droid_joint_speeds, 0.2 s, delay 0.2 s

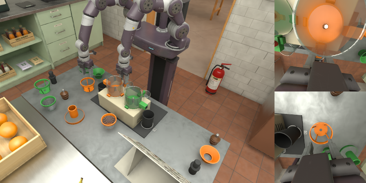R joints 4 45 30 79 0 26 -22, 483 -217 134, -1 0 -100, 31 -95 -1, 52. L joints -25 29 39 95 0 16 29, 377 39 163, 1 0 -100, 5 -100 0, 32. Torso joints 827. Base. Camera 1003 676 903, -56 -47 -68, -67 74 4

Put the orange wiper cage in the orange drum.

[0.00, 0.15, -0.03, -0.13, 0.00, 0.01, 0.00, 0.44, 0.15, -0.38, 0.00, 0.33, 0.00, 0.04, -0.07, 0.56, -0.001, 0.000, 0.000, 0.00]
